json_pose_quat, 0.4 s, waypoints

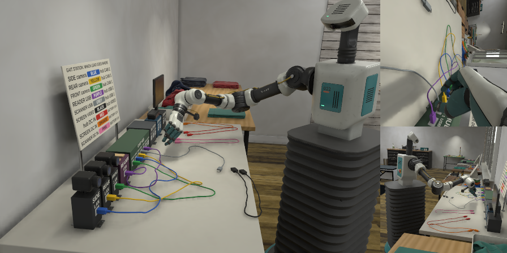R 543 -484 885, 59 -25 -77, 31 95 -7, 12, tips 15 27 125, 15 66 125, 7 43 74, -10 40 66, -21 40 59. Base. Camera 1222 568 1325, -59 -76 -28, -80 61 2
{"arm": {"position": [0.543, -0.484, 0.885], "rotation": [0.330, 0.135, 0.930, -0.085], "gripper": 0.012, "thumb": [0.015, 0.027, 0.125], "index": [0.015, 0.066, 0.125], "middle": [0.007, 0.043, 0.074], "ring": [-0.010, 0.040, 0.066], "little": [-0.021, 0.040, 0.059]}, "base": [0.000, 0.000, 0.000]}

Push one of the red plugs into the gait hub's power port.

{"arm": {"position": [0.541, -0.485, 0.884], "rotation": [0.331, 0.135, 0.930, -0.083], "index": [0.015, 0.065, 0.125], "ring": [-0.010, 0.040, 0.065], "little": [-0.021, 0.039, 0.059]}, "base": [-0.040, -0.048, -0.076]}
